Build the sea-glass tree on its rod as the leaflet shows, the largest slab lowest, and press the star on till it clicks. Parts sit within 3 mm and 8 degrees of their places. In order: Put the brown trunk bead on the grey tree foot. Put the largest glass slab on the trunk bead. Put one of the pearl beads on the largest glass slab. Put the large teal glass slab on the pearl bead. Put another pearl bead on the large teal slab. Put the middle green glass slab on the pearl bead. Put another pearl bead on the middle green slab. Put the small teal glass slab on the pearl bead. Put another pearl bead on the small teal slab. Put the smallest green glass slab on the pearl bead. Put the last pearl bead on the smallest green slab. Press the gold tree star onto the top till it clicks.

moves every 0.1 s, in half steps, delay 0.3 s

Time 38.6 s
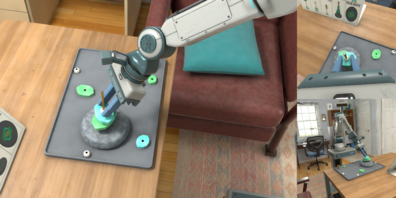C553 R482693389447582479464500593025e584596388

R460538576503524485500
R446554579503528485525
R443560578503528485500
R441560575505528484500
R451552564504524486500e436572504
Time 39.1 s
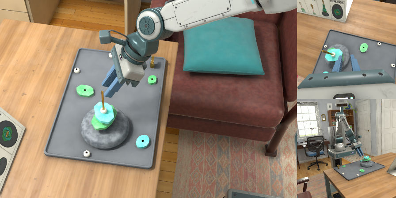C553 R477696408453588491483501599047e578600386

R462540547504518491500
R480522530502510496500
hold
hold
hold
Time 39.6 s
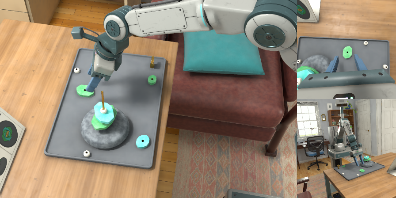C553 R467706420461592499498500600050e563617387

R486526499500498500500
R471548498500496500500
R474554499
R488540500
R498522501
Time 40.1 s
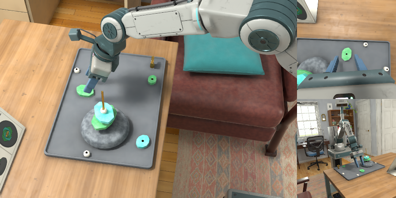C553 R464710420461592499497500600050e560622388

hold
hold
hold
R499500498500500500460
R499502498500500500460
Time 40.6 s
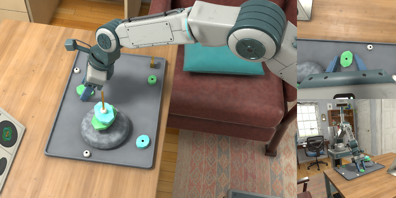C553 R463716420461592499497500600050e558625389

R500502500500500500460
hold
R502496499
R504466495
R506430487500498500500
R512406477500496500500
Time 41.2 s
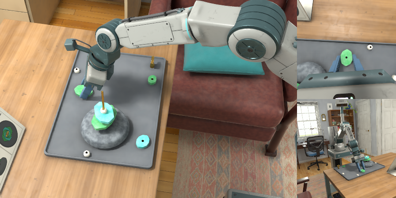C553 R463715420461592499497500600037e558625389

R517400470500494500500
R520398463499494498500
R521398460499494498500
R523402455500492500500
R528412445500492500500
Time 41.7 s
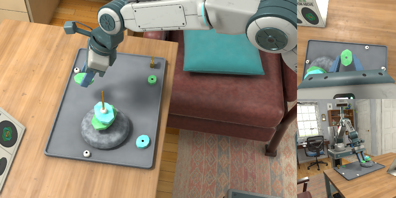C553 R466692414461592497493500600037e566612383

R537440428
R546470414499496498500
R541492422
R533502440500498500500
R518506467500498500500
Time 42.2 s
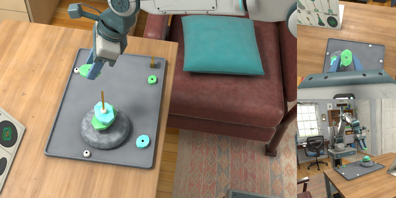C553 R475672397461592495488500599037e578597373

hold
hold
hold
R503504501
R504508500e504498507
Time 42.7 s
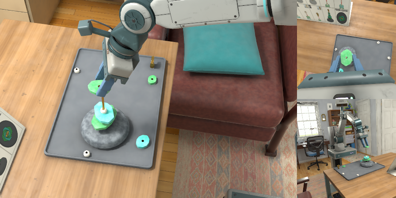C553 R479672389461592495487500599037e583593369

R504512500
R503516501
R500518500
R500522500500502500500
R500538500500510500500
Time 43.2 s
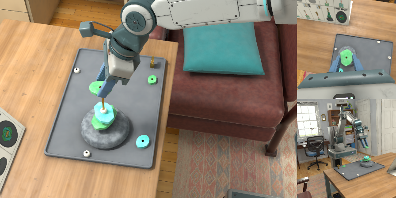C553 R480674389461592495487500599037e583593370

R500562500501520497500
R500580500500526496500
R496574500499526498500
R496566500499520498500
R496552500501512497500
